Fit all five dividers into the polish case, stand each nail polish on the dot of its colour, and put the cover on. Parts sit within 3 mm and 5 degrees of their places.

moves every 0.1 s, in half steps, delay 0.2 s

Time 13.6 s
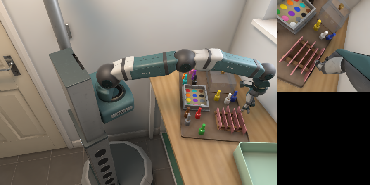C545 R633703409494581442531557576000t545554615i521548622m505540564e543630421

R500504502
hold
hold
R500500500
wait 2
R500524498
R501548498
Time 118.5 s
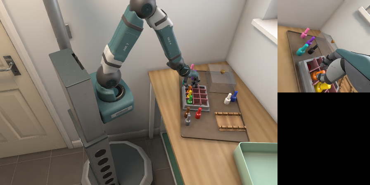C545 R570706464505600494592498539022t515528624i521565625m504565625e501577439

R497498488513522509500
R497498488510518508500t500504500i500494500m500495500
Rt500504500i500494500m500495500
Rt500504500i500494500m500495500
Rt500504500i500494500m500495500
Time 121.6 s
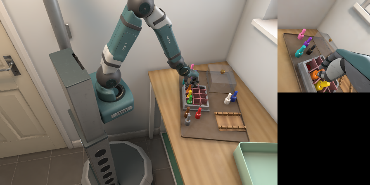C545 R569705463502600499595498532006t515535624i521554625m504557625e500577438

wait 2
Rt500505499i500497499m500497499
Rt500499500i500499500m500499500
Rt500498500i500502500m500502500
Rt500496500i500504500m500504500
Rt500493500i500511500m500508500
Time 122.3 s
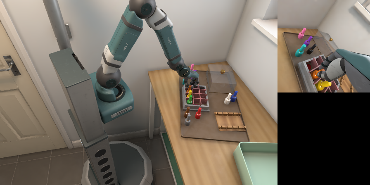C545 R569706463502600499595498532007t515534625i521555626m503558626e500577438

Rt500495500i500511500
Ri500507500m501504500
Ri500502500
hold
Rm500499500
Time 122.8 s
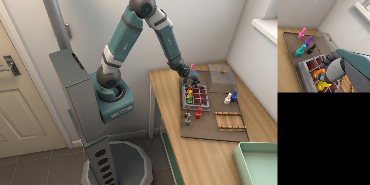C545 R569706463502600499595498532023t515528625i521566625m504566626e500577438

Rt500501500
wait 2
R501480506500500502500t500494500i500506500m500507500
R504460517499498504500
R514460548498490509500
R524476581497484511500
R531490599497482511500
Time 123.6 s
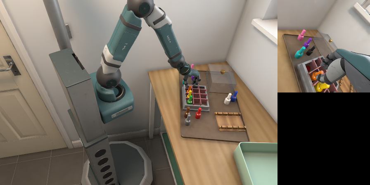C545 R570701466500600499594500533032t515523625i521571625m504571626e497575438

R530496604496482509500
R528498602498484509500
R528502604498484507500
R528506604498486507500
R526508605498486507500
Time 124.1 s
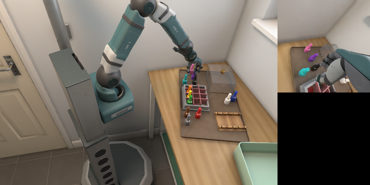C545 R577698490491599494588510547034t515522625i521572625m504572626e504581449

R524512597496488507500
R521518585496490507500
R515518558498494507500
R508516533497498505500
R503508514
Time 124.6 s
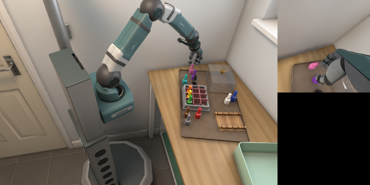C545 R584702514485598489581519556034t515522625i521572625m504572626e512593461

R501504506
R500502502500500500500
hold
R500500500
hold
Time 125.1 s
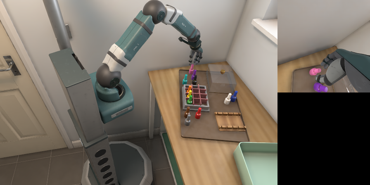C545 R585703517483598488580521556034t515522625i521572625m504572626e513595463

hold
R499502504
R498506507
hold
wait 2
R500504500t500507500i500495500m500494500
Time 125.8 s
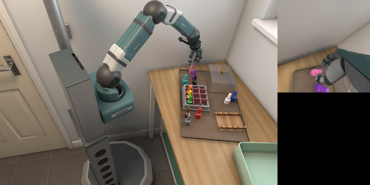C545 R584704518483598488580521556034t515522625i521572625m504572626e513596463

R500512500
R500518500t500507500i500495500m500494500
R500520500t500505500i500495500m500494500
R500518500t500505500i500495500m500494500
R500512500t500505500i500495500m500494500
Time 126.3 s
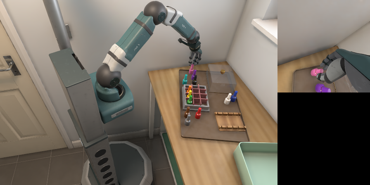C545 R584707518483598488580521556020t515530625i521565625m504565626e514597464

Rt500505500i500495500m500494500
Rt500505500i500495500m500494500
Rt500500499i500494500m500499499
Ri500494500
Rt500503499i500497500m500497499
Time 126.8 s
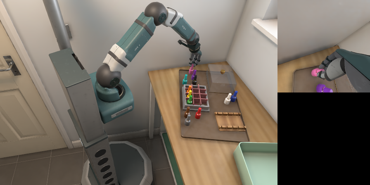C545 R584709518483598488580521556009t515534625i521558626m504559627e515598465

Rt501510498i500498499m500495499
Rt501514496i499496497m500494498
Rt501515496i499494497
R500496500t501513496m501494497
R499474496
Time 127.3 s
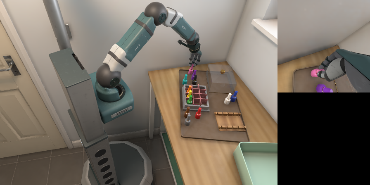C545 R584709518483598488580521556006t516536624i521556625m503558626e515598465

R498444492t500511496m501493497
R497420478501502498500
R494410460501504498500
R493418438501508498500
R491432424501510498500i500493497
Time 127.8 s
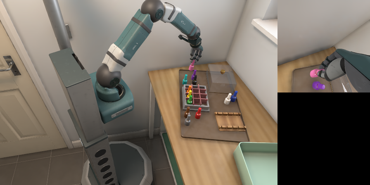C545 R584694514484598489581519555006t516536624i521556625m504558626e509589459

R492448409501512498500t500513496i500492497m500492497
R492460401500514498500t500515495
R493474397500516498500t500516495i499492497m500491496
R492484395500516498500t500515495
R492494393500518498500t500514495
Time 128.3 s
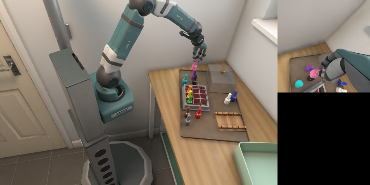C545 R581681491486599492588516546004t516538624i522554625m503558627e498577445

R491500391499520496500
R493506388499520496500
R493512390499520496500
R492522393500520498500
R491528397499520496500
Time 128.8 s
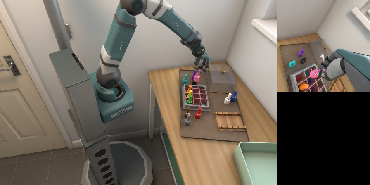C545 R579682464488599495595513530003t515538624i521554625m503558627e491572435

R493536405499518496500
R494542419499516496500m502490495
R495540448499510496500
R498532474
R498518490t499509497i499496499m501491496
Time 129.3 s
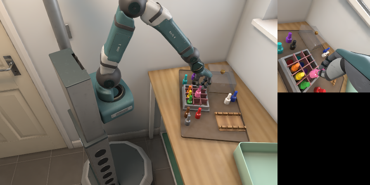C545 R576691443491600496598510515004t515538624i521554625m504559627e492572430

hold
hold
hold
R500502502497494497500
R499510502494490493500
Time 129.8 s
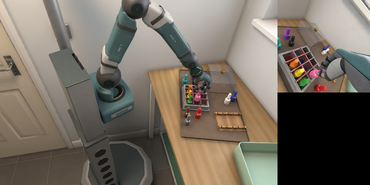C545 R576693442491600496598509515004t515537624i521554625m504559627e494573430

R496526501495490495500
R498542500495492497500
R500546502
R500542502
R500530500
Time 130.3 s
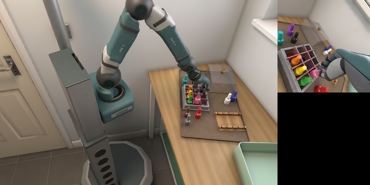C545 R576701442495600491597507522004t515537624i521554625m504559627e499575431

R500518500
R500508500
hold
hold
Rt500505499i500498499m500495498
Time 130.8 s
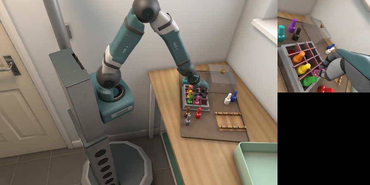C545 R576705442495600492597507522004t515537624i521554625m504559627e503577431

Rt499500500i500499500m500499500
Rt500498500i500502500m500502500
Rt500496500i500505500m500504500
Rt500492500i500510500m501508499
Ri500510500m501507498
Rt500496500m501503499
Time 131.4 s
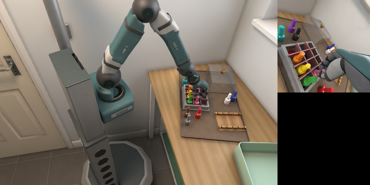C545 R576705442495600492597507522011t515533625i521557625m503562627e503577431

Ri500502501
Rm500498500
hold
hold
R499482496501502498500t501495500i500505500m500505500
R499466488503506497500t501494500i500506500m500506500
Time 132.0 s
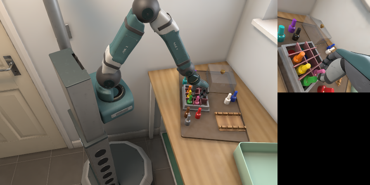C545 R576705442495600492597507522022t515528625i521565626m504565625e503577431

R496470460505518497500
R495486431507526496500
R497502420507530496500t500499500
R498512426507528494500
R498516449505520495500
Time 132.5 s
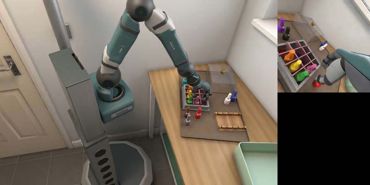C545 R575701431498600497600502505034t515522625i521571626m504571625e498575427

R499512471503512497500
R499508486
R498504492500502500500
R499502496
hold
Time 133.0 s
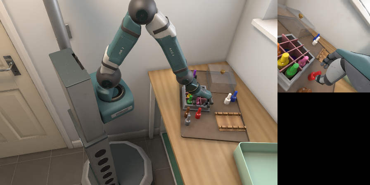C545 R575703424500600500600500494034t515522625i521571626m504571625e500576424

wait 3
R500508498t500506500i500493500m500495500
R500518498
R500524498t500506500i500493500m500495500
R500522500t500505500i500493500m500495500
R500516500t500505500i500493500m500495500
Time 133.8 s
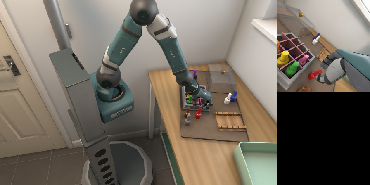C545 R575706423500600500600500494024t515527625i521565626m504567626e503577424

R500510500t500505500i500493500m500494500
R500506500t500505500i500493500m500494500
Rt499505500i500492499m500494500
Rt499505500m500494500
Rt500506498i499495498m500498499
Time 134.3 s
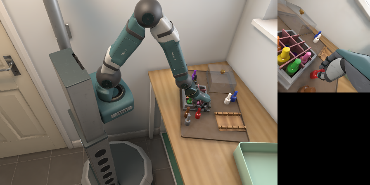C545 R575709423500600500600500494008t516534625i521555626m504559626e505578424

Rt501513495i499494497m500497497
Rt502517493i499492496m500495496
hold
Rt501513495i499494498m501491496
R500496500t500510496i499493497
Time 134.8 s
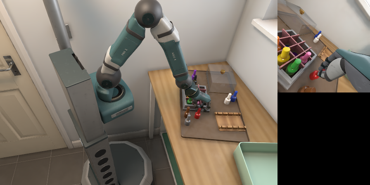C545 R575709423500600500600500494001t516539623i521549624m504560626e505578424

R500472502
R500442506500498500500
R497418519500494500500
R494410534500490500500
R493414555498484500500
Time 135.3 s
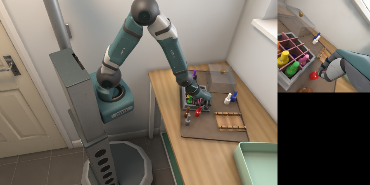C545 R575701424500600500600500495001t516537623i520548624m504559626e496574425

R493424572498480500500
R493440588500476500500
R491456597500474500500
R489474606500474500500
R488490610500472500500
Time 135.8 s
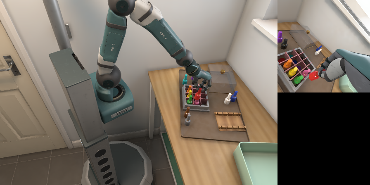C545 R573682441501600498599500512001t516537623i520548624m504559626e480568428

R488512610500472500500
R489530604500474498500
R491550587500478498500
R492562566500484500500
R493556539502492500500
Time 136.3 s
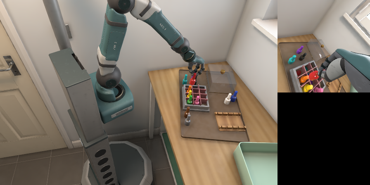C545 R571683467502600497593499536001t516537623i520548624m504559626e485570435

R496540517
R497520505
R499508502500498500500
hold
R500500500500500500500
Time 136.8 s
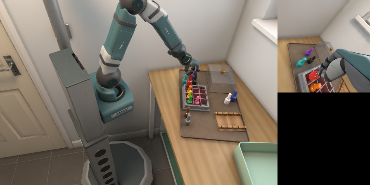C545 R570693473502600498591499540001t516537623i520548624m504559626e492573439

R500502500
R498510500499494494500
R498522500496490491500
R500542500496492493500
R500556500
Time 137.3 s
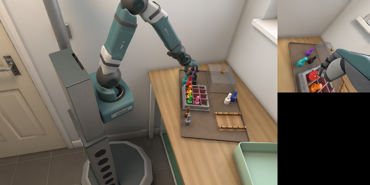C545 R570696473506600496590497544001t516537623i520548624m504559626e493574439

R500550500
R500530500
R500512500
Rt501511497m500490496
hold
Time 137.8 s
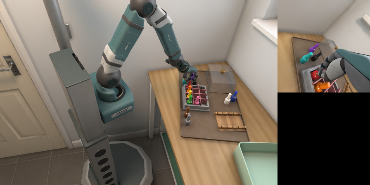C545 R570706474507600496589496546001t516537623i520548624m504559626e501578443

hold
Rt501509497i500495498m501493496
Rt500503499i500498499m501498499
Rt500499500i500501500m500501500
Rt500497500i500504500m500503500
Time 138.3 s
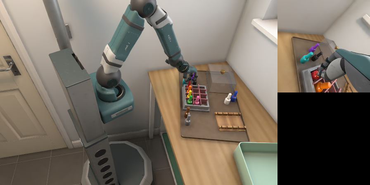C545 R570706474507600496589496545001t516537624i520547624m504559626e501578443

Rt500495500i500506500m500505500
Rt500494500i500516501m500507499
Rm500504499
Ri501510502m500501500
Rt500498500
